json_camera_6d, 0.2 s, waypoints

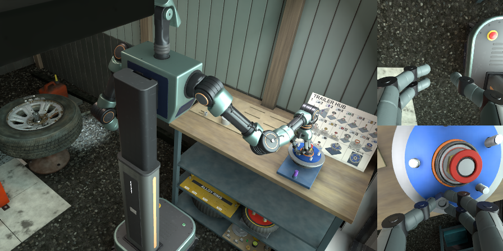R 562 127 1587, -1 82 58, 67 43 -60, 9, tips 0 -13 145, 12 14 146, -12 13 147. L -390 219 2008, -16 74 66, 72 55 -43, 30, tips 0 24 145, 12 -23 147, -12 -23 147. Base. Camera 2028, 6 -78 -62
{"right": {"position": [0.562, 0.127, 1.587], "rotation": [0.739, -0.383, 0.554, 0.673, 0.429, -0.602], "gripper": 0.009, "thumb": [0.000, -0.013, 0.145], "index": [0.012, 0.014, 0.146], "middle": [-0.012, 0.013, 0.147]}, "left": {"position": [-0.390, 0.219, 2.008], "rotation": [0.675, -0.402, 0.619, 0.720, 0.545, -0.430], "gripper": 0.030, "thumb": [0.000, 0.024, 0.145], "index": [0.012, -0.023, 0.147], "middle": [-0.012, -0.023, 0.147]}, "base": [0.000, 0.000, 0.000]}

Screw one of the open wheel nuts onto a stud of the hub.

{"right": {"position": [0.563, 0.128, 1.587], "rotation": [0.924, -0.187, 0.334, 0.381, 0.525, -0.761], "gripper": 0.000, "thumb": [0.000, -0.003, 0.142], "index": [0.012, 0.006, 0.144], "middle": [-0.012, 0.004, 0.143]}, "left": {"position": [-0.390, 0.219, 2.008], "rotation": [0.675, -0.403, 0.618, 0.720, 0.545, -0.430], "gripper": 0.030, "thumb": [0.000, 0.024, 0.146], "index": [0.012, -0.023, 0.147], "middle": [-0.012, -0.023, 0.147]}, "base": [0.000, 0.000, 0.000]}
